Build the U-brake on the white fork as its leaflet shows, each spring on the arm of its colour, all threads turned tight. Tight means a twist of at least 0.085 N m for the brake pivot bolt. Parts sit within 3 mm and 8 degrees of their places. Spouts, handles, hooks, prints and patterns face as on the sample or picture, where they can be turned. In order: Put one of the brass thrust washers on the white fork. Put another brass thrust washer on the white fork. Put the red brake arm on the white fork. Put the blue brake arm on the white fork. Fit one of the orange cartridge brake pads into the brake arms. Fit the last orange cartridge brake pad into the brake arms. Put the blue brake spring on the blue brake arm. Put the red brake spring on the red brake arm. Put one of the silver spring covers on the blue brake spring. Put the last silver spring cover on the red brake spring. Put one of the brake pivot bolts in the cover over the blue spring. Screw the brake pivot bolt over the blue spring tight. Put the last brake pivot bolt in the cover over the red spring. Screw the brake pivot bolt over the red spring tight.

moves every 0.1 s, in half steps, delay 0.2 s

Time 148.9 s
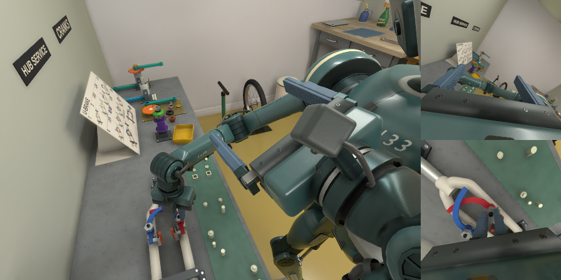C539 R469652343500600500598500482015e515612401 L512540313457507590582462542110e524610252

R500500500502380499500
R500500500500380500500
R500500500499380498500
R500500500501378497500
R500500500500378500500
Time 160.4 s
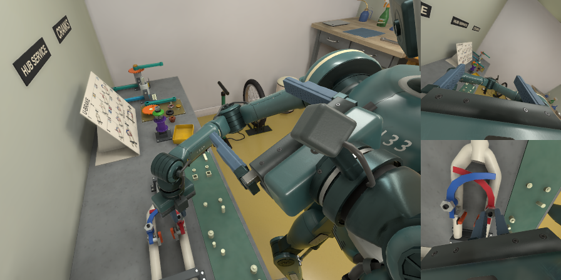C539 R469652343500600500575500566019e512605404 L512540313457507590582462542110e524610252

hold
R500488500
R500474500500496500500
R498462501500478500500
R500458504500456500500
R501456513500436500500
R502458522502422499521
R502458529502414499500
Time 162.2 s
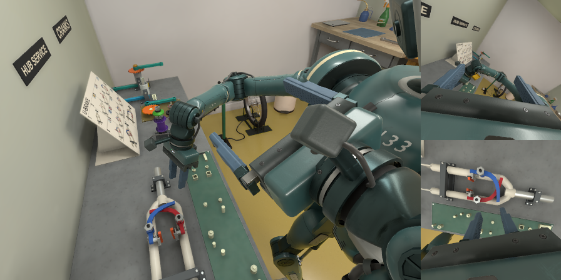C539 R468629359474593473428501569040e525593438 L512540313457507590582462542110e524610252

R501496494458452524500
R500496496469466515500
R501498497480478510500
hold
R500502500497496502500
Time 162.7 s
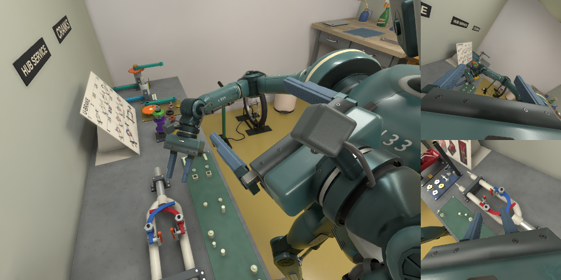C539 R468627358476569432406500534040e537598447 L512540313457507590582462542110e524610252

hold
hold
hold
hold
hold
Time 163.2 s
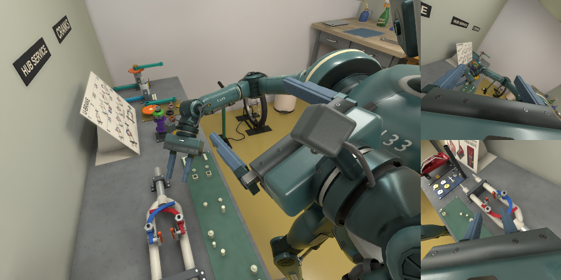C539 R468627358477567429405499531040e537598447 L512540313457507590582462542110e524610252

hold
hold
hold
hold
hold
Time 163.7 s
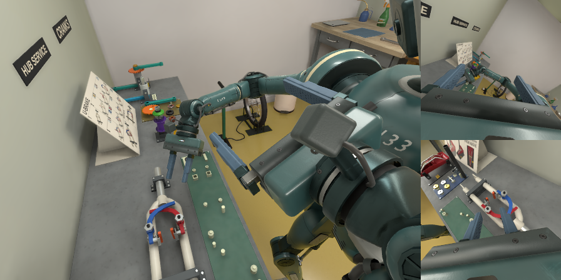C539 R469627358477567429405499531040e537598447 L512540313457507590582462542110e524610252

done
